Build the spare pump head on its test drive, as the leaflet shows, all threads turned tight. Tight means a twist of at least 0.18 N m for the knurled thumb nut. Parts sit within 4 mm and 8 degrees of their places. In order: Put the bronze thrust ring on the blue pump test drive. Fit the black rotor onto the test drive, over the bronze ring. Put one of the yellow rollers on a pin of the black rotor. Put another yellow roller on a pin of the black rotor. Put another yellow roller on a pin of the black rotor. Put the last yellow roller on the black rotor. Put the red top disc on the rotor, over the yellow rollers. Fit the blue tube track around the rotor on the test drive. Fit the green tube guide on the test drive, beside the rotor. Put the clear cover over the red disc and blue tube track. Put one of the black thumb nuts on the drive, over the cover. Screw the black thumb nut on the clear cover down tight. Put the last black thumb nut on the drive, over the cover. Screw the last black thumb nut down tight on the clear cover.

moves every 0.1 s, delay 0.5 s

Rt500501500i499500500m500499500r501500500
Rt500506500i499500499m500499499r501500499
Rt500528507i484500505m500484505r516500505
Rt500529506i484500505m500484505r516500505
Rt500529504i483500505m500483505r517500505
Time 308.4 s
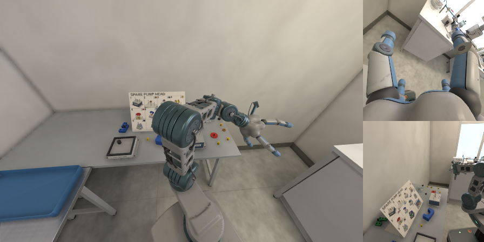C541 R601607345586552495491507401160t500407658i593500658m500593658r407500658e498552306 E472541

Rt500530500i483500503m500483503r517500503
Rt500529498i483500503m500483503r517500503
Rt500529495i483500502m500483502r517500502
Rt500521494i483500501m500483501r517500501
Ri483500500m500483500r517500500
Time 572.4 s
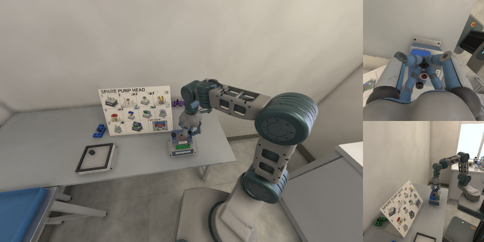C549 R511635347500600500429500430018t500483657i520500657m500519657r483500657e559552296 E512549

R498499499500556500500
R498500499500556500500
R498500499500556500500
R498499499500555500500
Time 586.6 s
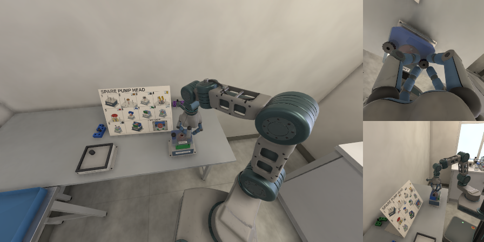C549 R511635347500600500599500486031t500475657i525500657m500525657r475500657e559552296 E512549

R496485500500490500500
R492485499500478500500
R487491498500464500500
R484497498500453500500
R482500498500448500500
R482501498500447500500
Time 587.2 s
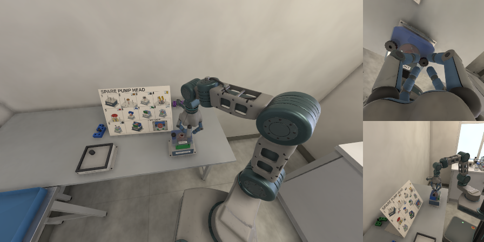C549 R510631347500600500600500492031t500475657i525500658m500525657r475500657e559551296 E512549

R482500497500447500500
R482500497500447500500
R482501498500447500500
R482501498500448500500
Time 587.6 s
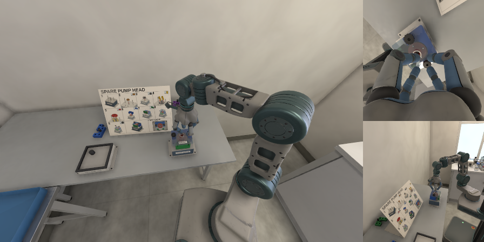C549 R504629346500600500584500554031t500475657i525500658m500525657r474500657e556552297 E512549

R484500497500454500500
R486501498500460500500
R490507499500471500500
R494513499500481500500
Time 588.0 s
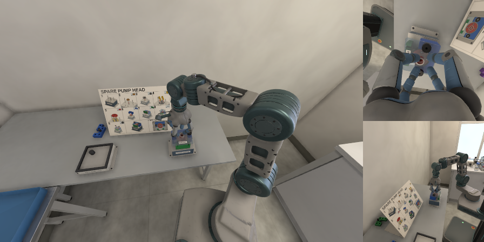C549 R496629345500600500521500598031t500475657i525500658m500525657r474500657e551552300 E512549

R497514499500491500500
R499511500500497500500
R500506500
hold
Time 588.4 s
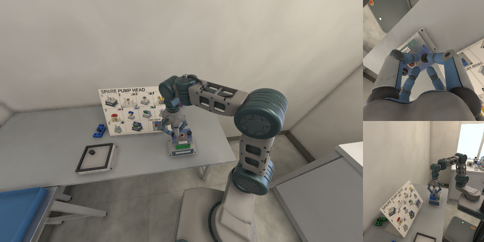C549 R490630344500600500463500593031t500475657i525500658m500525657r474500657e547553301 E512549

hold
hold
Rt500504501i495500500m500496501r504500501
hold
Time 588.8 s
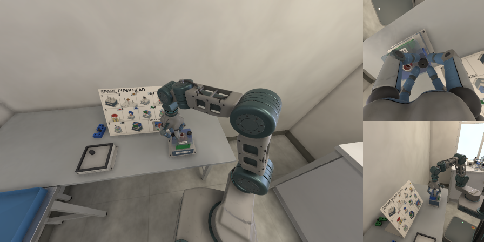C549 R489635344500600499455501589031t500475657i525500658m500525657r474500657e546554302 E512549

Rt500505500i494500500m500496500r504500500
Rt500506500i494500500m500494500r506500500
Rt500501500i494500500m500494500r506500500
Ri499500500m500497500r501500500
Rt500508496i490500495m500491495r510500495
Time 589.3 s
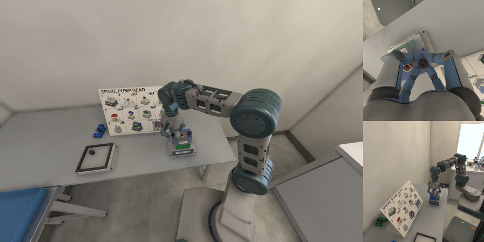C549 R489635344500600500455500589026t500478658i522500658m500523658r477500658e546554302 E512549

R500501500t500515492i480500488m500481489r519500489
R500501500500501500500t500520489i472500482m500474483r527500483
R500500500500510500500i473500483
R500500500500519500500i474500484
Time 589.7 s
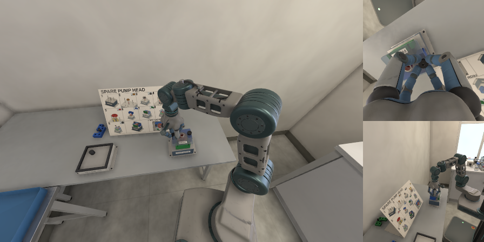C549 R489635344500600500455500589021t500479658i520500659m500520659r479500659e546554302 E512549

R500499500500524500500m500475485
R500499500500525500500e500503501
R500499500500520500500
R500499500501513500500
R500500500501510500500
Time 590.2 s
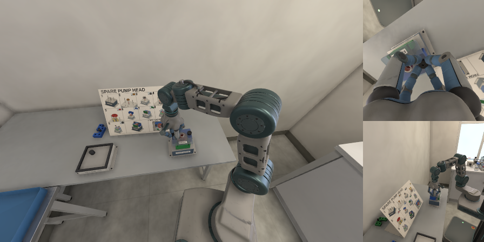C549 R489635344500600499468501595018t500482657i518500657m500518657r481500657e546554302 E512549

R500499500500509500500
R500499500500509500500
R500500500500497500500
hold
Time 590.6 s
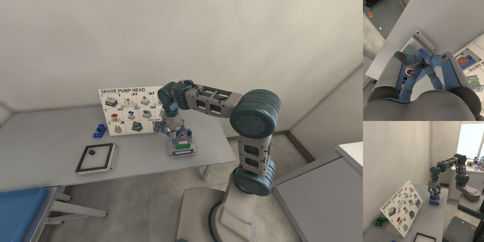C549 R489635344500600500494500600018t500482657i518500657m500518657r481500657e546555302 E512549

hold
hold
hold
Rt500509496i486500493m500487493r514500493
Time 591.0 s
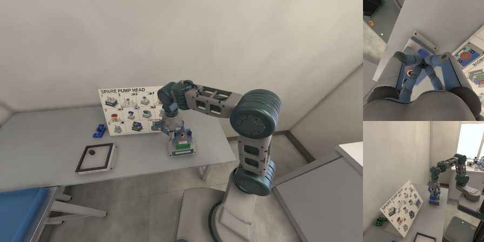C549 R489635344500600500504500600018t500482657i518500657m500518657r481500657e546554302 E512549

Rt500499500i499500500m500499500r499500500
Rt500498500i502500500m500502500r498500500
Rt500496500i504500500m500504500r496500500
Rt500495499i507500499m500505499r495500499
Rt500495500m500505500r495500500
Rt500497500i504500500r497500500
Rr497500501
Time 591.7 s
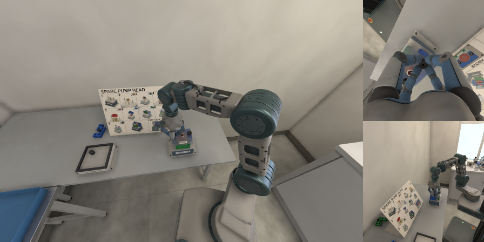C549 R489635344500600500498500600021t500480658i519500658m500520658r479500658e546554302 E512549

Rr497500501
hold
Rr496500501
Rr496500502
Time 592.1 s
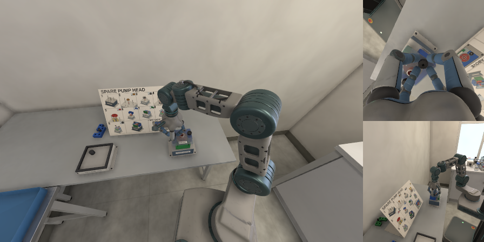C549 R489635344500600500499500600032t500474657i526500657m500525657r476500657e546554302 E512549

hold
R501497500t500487500i512500500m500513500r481500501e500492500
R501493500t500478500i522500500m500522500r468500500e500492500
R502485498i520500500r465500499
R504476496t500489500r467500499
R509471486r490500500
R518475469r506500501
R526479458r512500501
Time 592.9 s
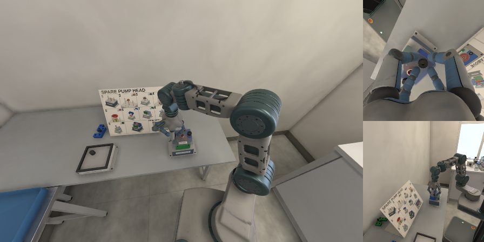C549 R489635344500600500499500600052t500464657i534500658m500535658r468500656e546554302 E512549

R529481454r509500501
R527484457
R523486461
R519489468r501500500
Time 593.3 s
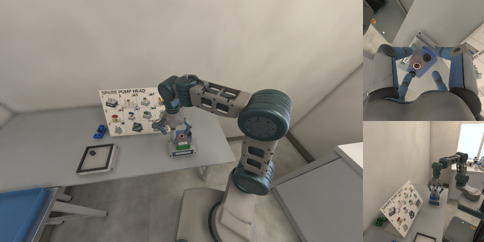C549 R493625337500600500499500600075t500453657i547500658m500547657r443500657e553551296 E512549

R515491475
R511493481
R507496488
R504498494
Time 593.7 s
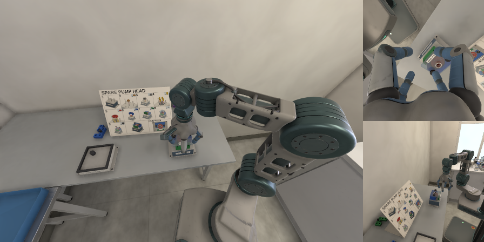C549 R506617317500600501499499600075t500453657i547500658m500547657r452500657e569549285 E512549

hold
hold
R500500500
hold
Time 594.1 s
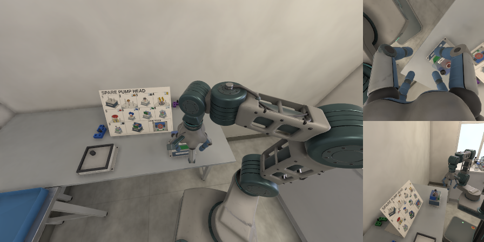C549 R510615310500600501499499600075t500453657i547500658m500547657r452500657e576550282 E512549

hold
hold
hold
hold
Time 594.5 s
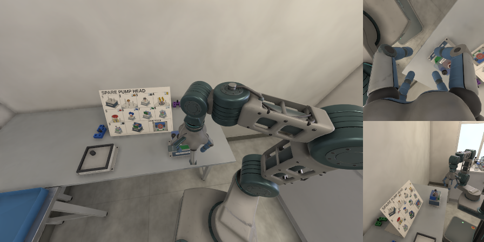C549 R510614310500600500499500600075t500453657i547500658m500547657r452500657e577550282 E512549

hold
hold
hold
hold
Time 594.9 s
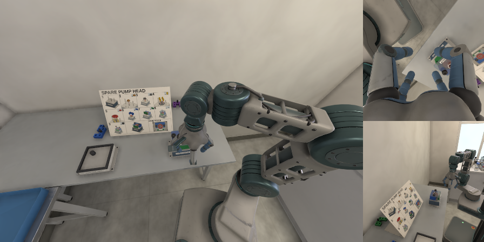C549 R510614310500600500499500600075t500453657i547500658m500547657r452500657e577550282 E512549

hold
hold
hold
hold
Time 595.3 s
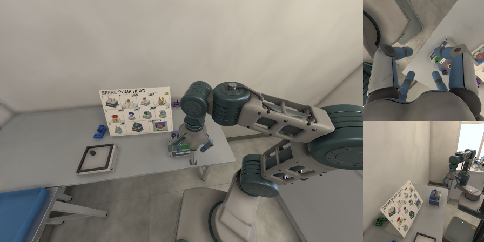C549 R510614310500600500499500600075t500453657i547500658m500547657r452500657e577550282 E512549

done
